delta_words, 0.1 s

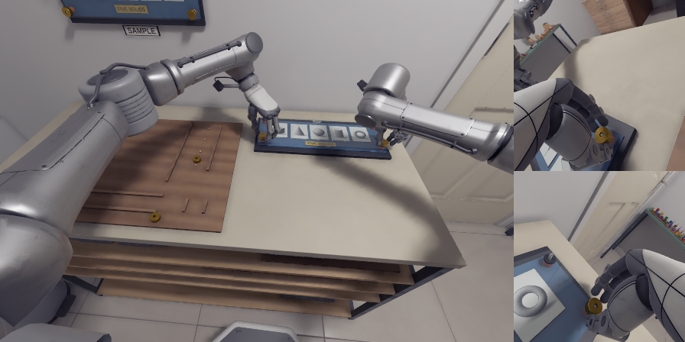R 404 459 536, 0 100 0, 97 0 23, 26, tips 15 30 134, 26 74 135, 6 71 135, -10 44 63. L 18 460 571, 0 100 -1, -80 1 60, 25, tips 15 -30 134, 25 -71 135, 6 -71 136, -12 -46 60. Base. Camera 509, 0 75 66, 100 0 0

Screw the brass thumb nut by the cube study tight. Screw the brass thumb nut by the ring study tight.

R right 0 ccw 4 open 4t499497500i500500500m500502500r500499506 L right 0 ccw 3 open 3t500500500i500498500m500497500r500501504 B500500500
